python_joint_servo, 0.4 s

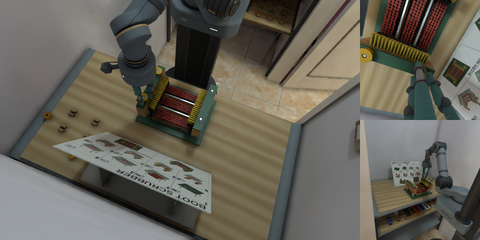R joints -44 63 31 86 -20 74 165, 553 -20 151, 0 0 -100, 41 91 0, 27. Torso joints 759. Base. Camera 887 208 838, -40 -11 -91, -37 93 5
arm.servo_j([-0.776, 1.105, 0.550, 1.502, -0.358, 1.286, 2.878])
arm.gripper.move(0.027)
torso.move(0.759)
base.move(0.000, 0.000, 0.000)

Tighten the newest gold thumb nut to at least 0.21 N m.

arm.servo_j([-0.775, 1.098, 0.551, 1.500, -0.369, 1.290, 2.878])
arm.gripper.move(0.042)
